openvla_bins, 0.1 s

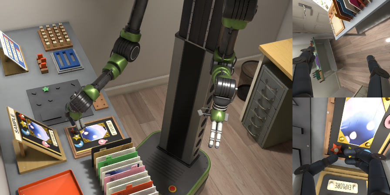R -344 145 1860, -8 73 68, 66 55 -52, 13, tips 0 -16 130, 12 14 131, -12 14 130. L 264 186 1532, -21 97 -11, 7 13 99, 126, tips 0 75 145, 12 -74 147, -12 -74 147. Base. Camera 1434, 8 -73 -68

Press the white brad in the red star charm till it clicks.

129 127 127 128 127 127 32 128 125 128 128 132 128 128 132 128 128 128 128 128 128 128 255 128 128 128 128 128 128 128 128 128 128 128 128
